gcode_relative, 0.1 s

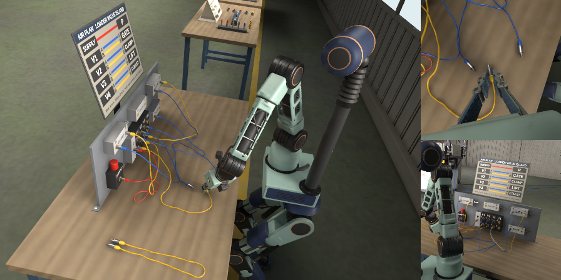R 331 198 24, 30 -41 -86, -81 -59 0, 12. Base. Camera 274 1144 955, 6 -81 -59, -98 -15 11

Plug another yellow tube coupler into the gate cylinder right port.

G91 G1 X-0.3 Y0.1 Z15.1 A0.0 B0.0 C0.0 S0.1
